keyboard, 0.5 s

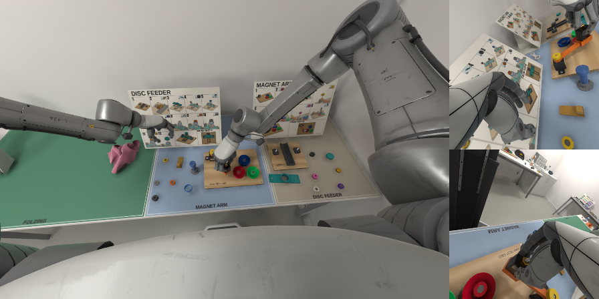R 5 591 295, 1 100 0, -77 0 -64, 18, tips 15 31 134, 25 65 135, 11 65 135, -11 47 60. L -282 561 427, 1 100 0, -81 1 -58, 41, tips 14 -22 134, 25 -79 136, 7 -80 135, -11 -43 71. Base. Head -5 57. Camera 693, 0 84 54, 100 0 0

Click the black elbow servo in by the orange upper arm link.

R> a1 r12 w2 x15 thumb 1 -1 0 L> x1
